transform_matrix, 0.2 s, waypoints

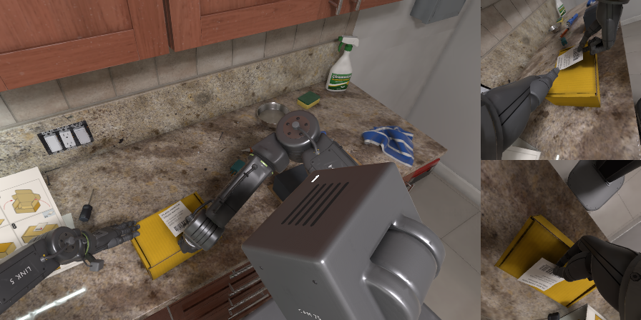R 483 2 108, 91 2 -42, -42 5 -91, 0, tips 12 35 104, 14 43 105, 5 38 52, -9 36 47, -18 35 43. L 497 181 118, -16 -7 -98, -60 80 4, 24, tips 46 -88 62, 22 -119 84, 4 -129 86, -14 -119 85, -33 -102 74. Base. Camera 42 165 868, 55 -42 -73, -57 -82 4
right matrix: -0.003 -0.417 0.909 0.483 -0.999 0.048 0.019 0.002 -0.052 -0.908 -0.417 0.108; gripper: 0.000; thumb: 0.012 0.035 0.104; index: 0.014 0.043 0.105; middle: 0.005 0.038 0.052; ring: -0.009 0.036 0.047; little: -0.018 0.035 0.043
left matrix: -0.779 -0.605 -0.164 0.497 -0.602 0.795 -0.073 0.181 0.175 0.042 -0.984 0.118; gripper: 0.024; thumb: 0.046 -0.088 0.062; index: 0.022 -0.119 0.084; middle: 0.004 -0.129 0.086; ring: -0.014 -0.119 0.085; little: -0.033 -0.102 0.074
base: 0.000 0.000 0.000

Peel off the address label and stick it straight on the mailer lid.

right matrix: -0.002 -0.417 0.909 0.482 -0.998 0.052 0.022 0.003 -0.056 -0.907 -0.417 0.107; thumb: 0.014 0.049 0.098; index: 0.017 0.028 0.099; middle: 0.005 0.038 0.053; ring: -0.008 0.035 0.047; little: -0.018 0.034 0.043
left matrix: -0.775 -0.608 -0.175 0.497 -0.603 0.793 -0.083 0.182 0.189 0.041 -0.981 0.118; index: 0.022 -0.122 0.080; ring: -0.014 -0.122 0.082; little: -0.033 -0.103 0.072
base: 0.000 0.000 0.001
